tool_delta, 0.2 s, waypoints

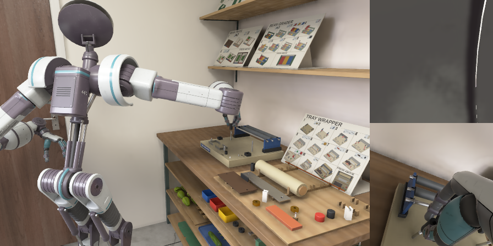R 291 420 1670, 0 100 0, 100 0 3, 9, tips 21 43 153, 30 72 155, 6 72 154. L -773 553 1470, 17 89 -43, -98 19 2, 93, tips 21 -1 153, 30 -115 154, 6 -115 154. Base. Camera 1397, -1 24 97, 100 2 0

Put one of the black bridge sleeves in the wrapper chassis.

R499500507496502500491t502511497i499492498m500496499 L500500500500500500499t500500500i500500500m500500500 B500500500
